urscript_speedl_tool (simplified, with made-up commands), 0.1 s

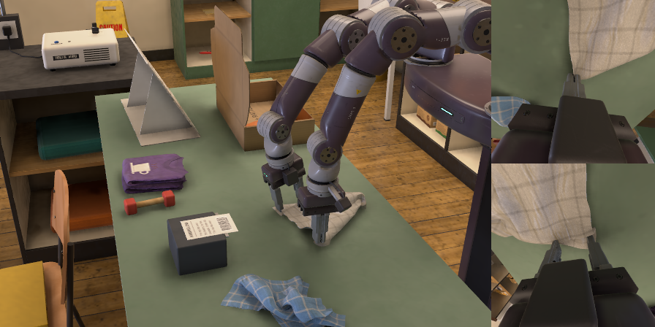R 105 794 1303, 19 98 10, -87 22 -45, 52. L 160 782 1131, -1 100 0, 97 1 23, 1. Base. Camera 815, 0 47 89, 100 1 0

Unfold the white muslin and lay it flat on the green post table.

right: speedl(in_tool([0.000, 0.000, 0.000, 0.00, 0.00, 0.00]), a=5)
right: rq_move(114)
left: speedl(in_tool([-0.062, -0.001, -0.004, 0.00, 0.00, 0.00]), a=5)
left: rq_move(255)
set_base([0.000, 0.000, 0.00])
